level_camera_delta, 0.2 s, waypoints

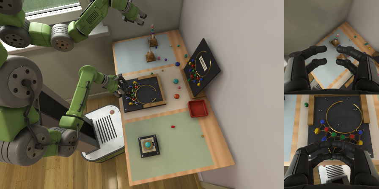R -158 769 424, 54 83 10, 18 0 -98, 0, tips 18 -8 130, 18 7 131, -18 7 130, -18 -7 130. L -70 553 736, 30 82 49, 85 0 -53, 22, tips 18 19 130, 18 -19 131, -18 -19 131, -18 19 131. Base. Camera 804, -8 89 45, 100 8 0

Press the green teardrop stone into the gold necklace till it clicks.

R500508498500500500500t500499500i500499500m500498500r500501500 L500500500500500500501t500501500i500500500m500500500r500500500 B500500500
